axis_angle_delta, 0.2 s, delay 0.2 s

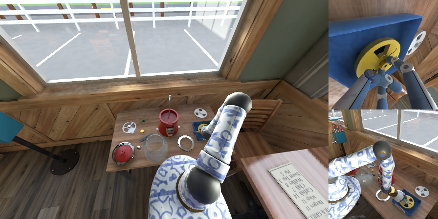R 472 -282 44, 55 -37 -75, 61 -43 66, 28, tips 0 28 103, 20 5 152, -17 4 150. Base. Head -7 49. Camera 18 141 883, 66 -8 -75, -12 -99 0

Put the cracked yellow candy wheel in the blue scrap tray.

position: 0.0 0.1 -0.3; gripper: 1.4; index: -1.5 -0.3 -0.5; middle: 1.5 -0.2 -0.5
base: 0.0 0.0 0.0
